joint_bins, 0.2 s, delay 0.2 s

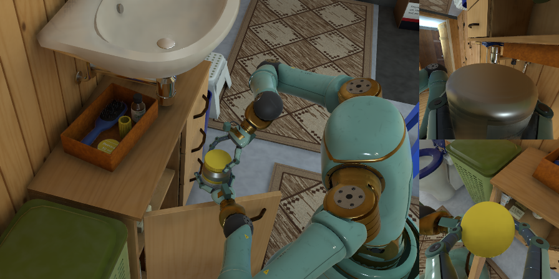R joints 90 33 -64 139 52 -84 141, 407 24 363, 50 50 -71, 71 -71 0, 55, tips 0 -35 96, 0 31 97. L joints 90 58 -109 131 -69 -31 38, 416 13 302, 55 -83 0, 83 55 0, 63, tips 0 41 97, 0 -32 97. Torso joints 23. Camera 283 780 1214, 13 -68 -72, -96 -26 7

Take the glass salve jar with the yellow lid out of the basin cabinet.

143 112 128 103 164 105 124 123 128 128 128 128 128 128 128 128 128 128 128 128 128 101 128 111 127 128 145 123 128
